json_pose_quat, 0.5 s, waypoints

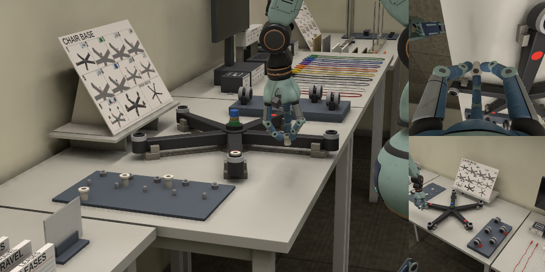R 307 -67 105, -8 -12 -99, 91 -41 -3, 18, tips 0 -18 146, 13 8 146, -15 8 146. Base. Camera -81 1537 582, 34 -90 -28, -94 -35 -2
{"arm": {"position": [0.307, -0.067, 0.105], "rotation": [0.029, 0.838, 0.541, -0.068], "gripper": 0.018, "thumb": [0.000, -0.018, 0.146], "index": [0.013, 0.008, 0.146], "middle": [-0.015, 0.008, 0.146]}, "base": [0.000, 0.000, 0.000]}

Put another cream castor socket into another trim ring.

{"arm": {"position": [0.241, -0.204, 0.116], "rotation": [0.072, 0.942, 0.314, -0.097], "gripper": 0.003, "thumb": [0.000, -0.003, 0.139], "index": [-0.001, -0.005, 0.136], "middle": [0.000, -0.002, 0.137]}}
